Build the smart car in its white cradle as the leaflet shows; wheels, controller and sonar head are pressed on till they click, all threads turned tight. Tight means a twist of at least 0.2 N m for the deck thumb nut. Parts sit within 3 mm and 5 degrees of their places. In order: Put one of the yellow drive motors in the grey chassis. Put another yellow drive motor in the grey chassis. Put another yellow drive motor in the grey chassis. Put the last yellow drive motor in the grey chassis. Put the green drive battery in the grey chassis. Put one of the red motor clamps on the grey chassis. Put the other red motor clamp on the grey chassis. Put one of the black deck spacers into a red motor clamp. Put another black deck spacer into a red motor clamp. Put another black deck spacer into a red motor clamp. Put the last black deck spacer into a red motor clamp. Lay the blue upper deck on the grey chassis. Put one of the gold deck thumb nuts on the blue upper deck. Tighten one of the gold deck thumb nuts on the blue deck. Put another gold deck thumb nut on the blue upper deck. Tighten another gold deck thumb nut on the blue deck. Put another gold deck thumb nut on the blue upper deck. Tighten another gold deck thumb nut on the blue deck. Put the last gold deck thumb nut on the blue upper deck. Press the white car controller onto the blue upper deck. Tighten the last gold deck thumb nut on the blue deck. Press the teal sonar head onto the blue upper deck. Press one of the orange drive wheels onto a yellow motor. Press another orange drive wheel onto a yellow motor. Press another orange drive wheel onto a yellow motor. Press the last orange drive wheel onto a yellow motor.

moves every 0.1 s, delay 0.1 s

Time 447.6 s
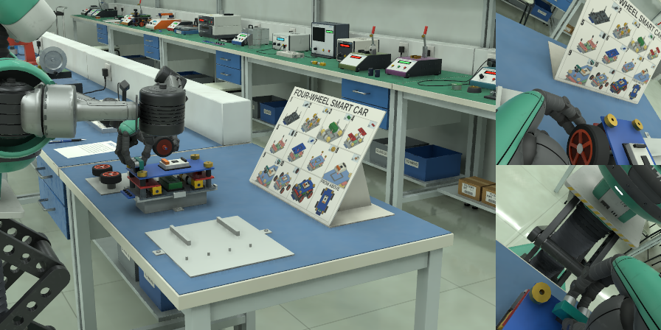C516 R428611670498600501413499450014t517532623i526562624m506561623r490543556l478542551e453565603 L439613717536535414412483456051t514488624i524421626m506422625r490457556l478458551e322564756

hold
R501518500
hold
R501515500
R501511500
R502506500e500499499
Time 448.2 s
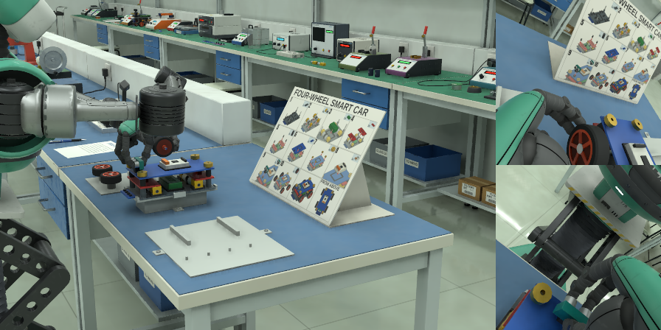C516 R428611669498600501413499450014t516532623i525562624m500560623r490543556l478542551e453565603 L439612717536535414412483456051t514488624i524421626m506422625r490457556l478458551e322564756

R501501500
R501497500 Lt503477497i499512498
R501496500
R501495500
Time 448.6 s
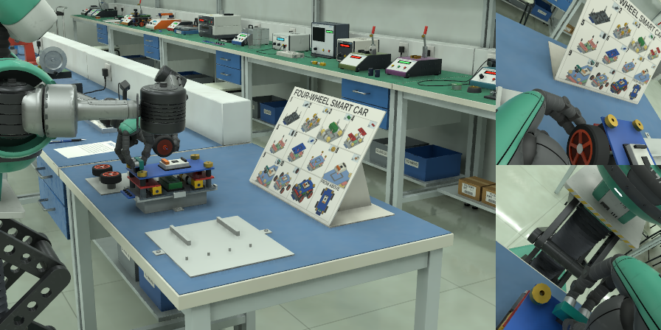C516 R428610669498600500413499450015t516531623i525562624m500560624r490543556l478542551e454564603 L439613718536535414412483456051t514488624i524421626m506422625r490457556l478458551e322564756

hold
hold
hold
R500500500t504535484i496484494m505484492 L503506498
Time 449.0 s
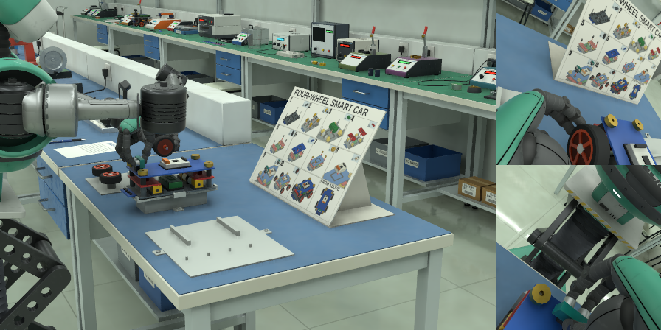C516 R428610669498600500413498450015t516531623i525562624m500560624r490543556l478542551e454564603 L439613718536535414412483456051t515488624i524422625m506422625r490457556l478458551e322564756

R500502500t501513496i498494498m502495498 L507514497e509510501
Rt500499500i501500500m499500500 L513526494e516519501
R500500500501501500500t499498500i501501500m497500500 L518534492e522527499
Rt499498500i501501500m499501500 L519532489e522527498
